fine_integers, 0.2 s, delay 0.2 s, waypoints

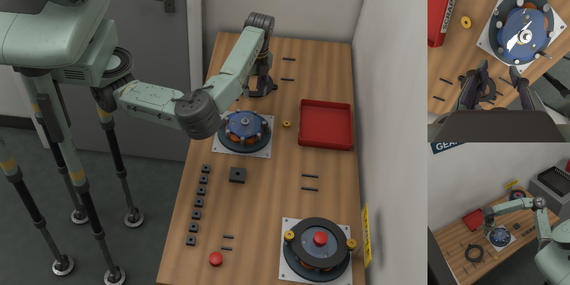R 633 153 123, -1 -1 -100, -83 -56 1, 43. Base. Camera 666 -957 1140, -10 65 -76, 99 15 0
63253,15278,12306,27665,-14722,-46,4310,0,0,0

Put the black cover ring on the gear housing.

64255,20356,12203,27531,-15130,-78,4313,-17,-24,-2
